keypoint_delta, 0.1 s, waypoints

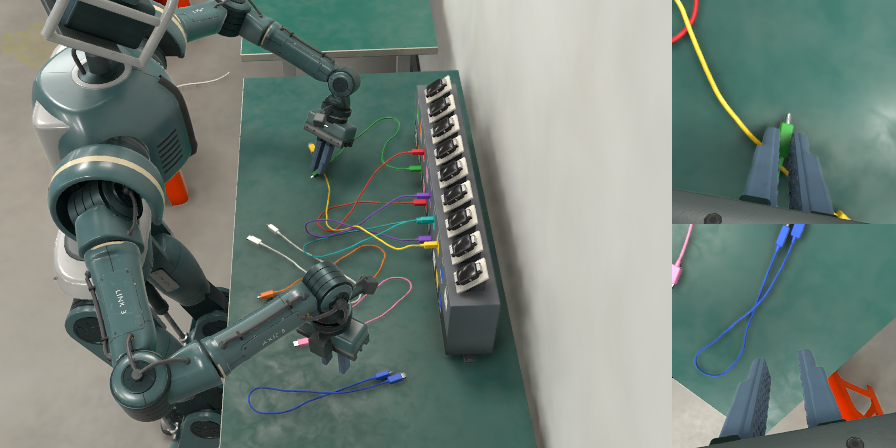R -31 1250 885, 4 100 6, 84 0 -54, 24. L -74 1408 1538, -30 88 -36, -77 0 64, 9. Base. Camera 1427, -2 72 69, 100 2 0

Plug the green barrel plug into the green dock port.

R499500499502500501502500501 L500496500507500494493500506 B500500500
